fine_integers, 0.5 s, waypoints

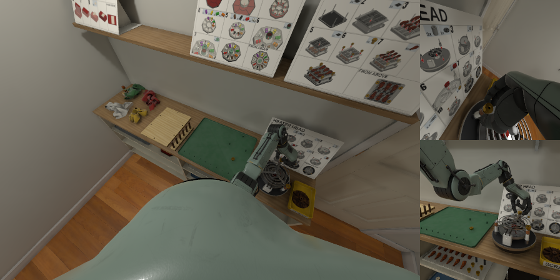R 447 -496 1011, 0 1 -100, -59 -81 0, 30, tips 19 30 149, 31 80 150, 8 80 150, -14 50 71. Base. Camera 101 -7 1807, 56 -5 -83, -10 -100 0
44744,-49632,101085,-29792,9775,60,3002,1909,3047,14862,3090,7967,14999,792,7952,14976,-1356,5023,7064,0,0,0

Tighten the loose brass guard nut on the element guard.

44661,-49630,101197,-31354,-1540,-39,3137,1915,3094,14861,3092,8044,15001,792,8011,14978,-1355,4861,7871,-6,2,-3
